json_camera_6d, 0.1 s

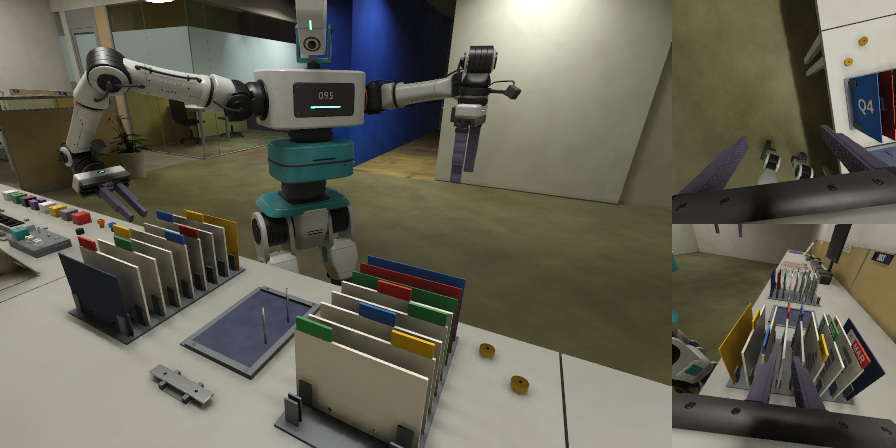R -539 -27 944, 74 65 -17, -47 33 -82, 27. L 323 -132 894, -1 93 38, -53 31 -79, 128. Base. Camera 512, 1 -93 -38
{"right": {"position": [-0.539, -0.027, 0.944], "rotation": [0.473, -0.690, -0.548, -0.471, 0.327, -0.819], "gripper": 0.027}, "left": {"position": [0.323, -0.132, 0.894], "rotation": [0.849, 0.209, -0.485, -0.528, 0.314, -0.789], "gripper": 0.128}, "base": [0.000, 0.000, 0.000]}

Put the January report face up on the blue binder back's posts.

{"right": {"position": [-0.541, -0.017, 0.948], "rotation": [0.476, -0.690, -0.546, -0.469, 0.326, -0.821], "gripper": 0.027}, "left": {"position": [0.324, -0.131, 0.894], "rotation": [0.849, 0.208, -0.485, -0.528, 0.314, -0.789], "gripper": 0.128}, "base": [0.000, 0.000, 0.000]}
